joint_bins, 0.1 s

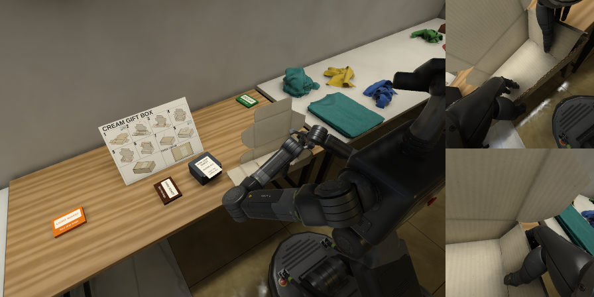R joints 19 11 -35 113 -16 -103 75, 442 -132 30, 11 12 -99, 73 -69 0, 60, tips 17 -5 124, 21 74 125, 4 67 125, -13 71 122, -27 70 109. L joints 51 29 -73 118 39 -94 67, 348 53 36, -31 6 -95, -93 18 31, 55, tips 19 -45 123, 21 -106 124, 4 -124 120, -12 -106 122, -28 -104 102. Torso joints 295. Base. Camera -121 620 943, 61 -34 -72, -52 -85 -4

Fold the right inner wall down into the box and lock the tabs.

127 128 128 128 128 128 128 154 128 128 128 128 128 128 128 127 128 128 126 128 128 127 128 128 128 128 128 128 128 128 153 128 128 128 128 128 128 128 128 128 128 128 128 128 128 128 128 128 128 128
